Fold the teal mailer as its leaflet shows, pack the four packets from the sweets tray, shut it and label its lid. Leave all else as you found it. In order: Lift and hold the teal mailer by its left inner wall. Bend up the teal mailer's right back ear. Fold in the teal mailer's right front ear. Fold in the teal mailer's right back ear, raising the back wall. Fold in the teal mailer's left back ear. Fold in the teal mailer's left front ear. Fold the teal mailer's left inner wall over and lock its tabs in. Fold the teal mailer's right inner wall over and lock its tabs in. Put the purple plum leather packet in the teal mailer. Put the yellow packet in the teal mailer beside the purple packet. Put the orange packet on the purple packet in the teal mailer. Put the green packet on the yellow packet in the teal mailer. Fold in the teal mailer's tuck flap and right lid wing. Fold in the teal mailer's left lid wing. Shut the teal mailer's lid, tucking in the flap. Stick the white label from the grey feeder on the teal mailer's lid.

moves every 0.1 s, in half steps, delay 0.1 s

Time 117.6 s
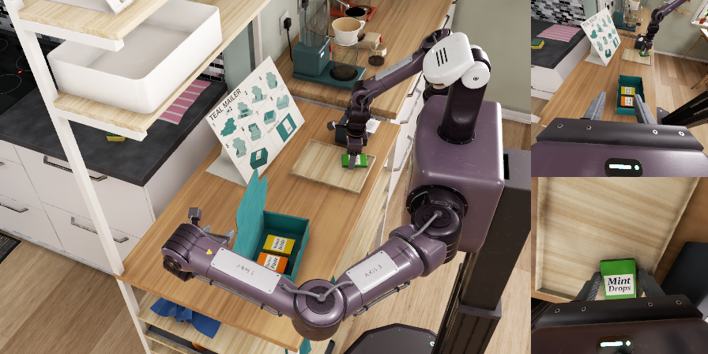C545 R559843616493600500505500600068e621725610 L457760468526553581596499471050e511723387

hold
R501498498500500500497
hold
R503498499500500500497
hold
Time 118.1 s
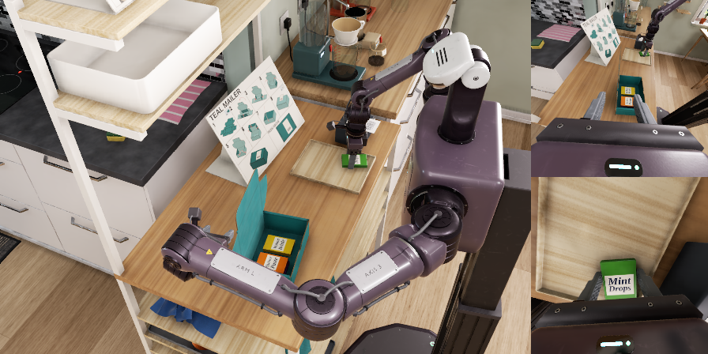C545 R559843616493600500505500600060e621725610 L457760468526553581596499471050e511723387

R503498499500500500497
hold
hold
R501498498500500500497
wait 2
R503454499
R502410496
R493394486502504501500
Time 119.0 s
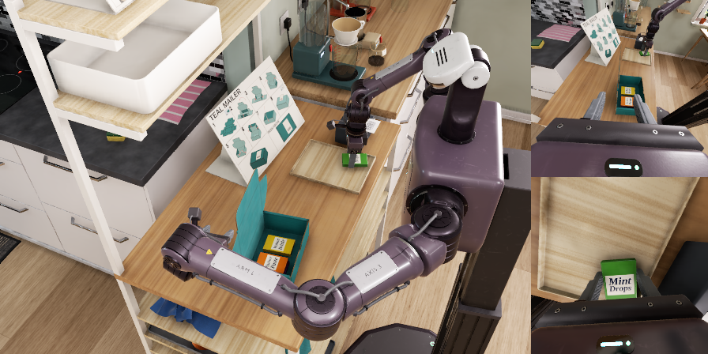C545 R559840616493600500505500600059e623724610 L457760468526553581596498471050e511723387

R482404472500508500500
R463434449500510500500
R446466429500510500500
R436486416501508498500
R435494413500508500500e413504519
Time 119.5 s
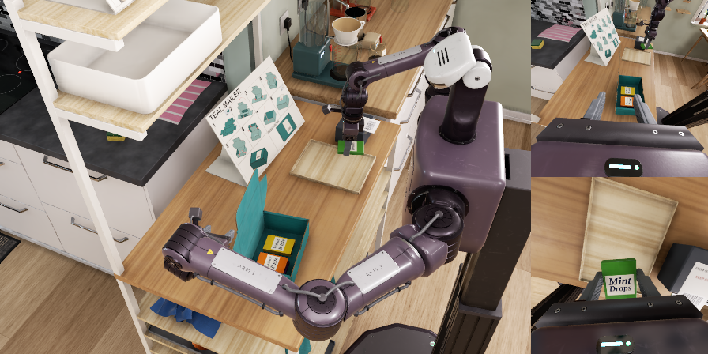C545 R552819606493600501512500599059e625723609 L457760468526553581596499471050e511723387

R439498415500510500500e407498512 Le498496504
R441496415500510500500e401500507
R441496415500508500500e397502501
R440496413497508501500
R436496416499510502500
